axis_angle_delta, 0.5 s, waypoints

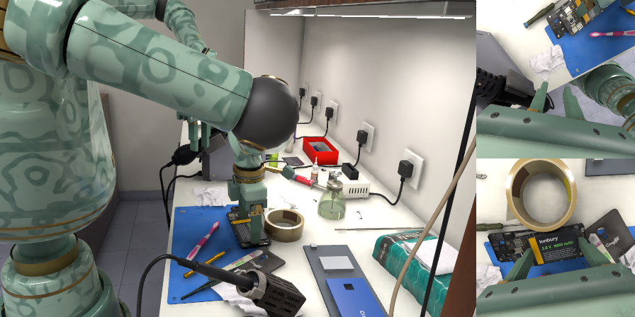R 429 -72 786, 4 -1 -100, -9 -100 0, 86. L 365 129 922, 0 1 -100, -84 -54 0, 30. Base. Camera 150 -737 1234, 32 87 -37, 94 -34 2

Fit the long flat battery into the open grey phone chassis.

right position: -0.1 0.0 0.0; rotation: -0.90 0.32 -0.30 0.1; gripper: 10.1
left position: 0.0 0.0 0.0
base: 0.0 0.0 0.0
